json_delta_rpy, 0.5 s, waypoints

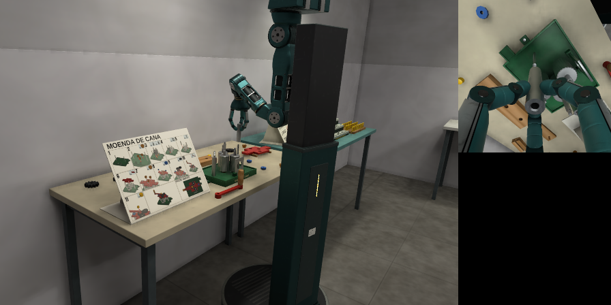R 328 3 233, 0 0 -100, -55 84 0, 14, tips 0 -15 152, 14 8 151, -13 8 152. Base. Camera -955 1130 576, 74 -62 -27, -63 -78 4

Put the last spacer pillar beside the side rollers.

{"arm": {"position": {"x": 0.8, "y": -1.3, "z": -74.6}, "rotation": {"roll": -0.2, "pitch": -0.4, "yaw": -0.1}, "grip": 0.12, "thumb": {"thumb_x": 0.0, "thumb_y": 26.9, "thumb_z": -17.0}, "index": {"index_x": -30.0, "index_y": -19.0, "index_z": -24.0}, "middle": {"middle_x": 31.0, "middle_y": -20.0, "middle_z": -26.0}}}
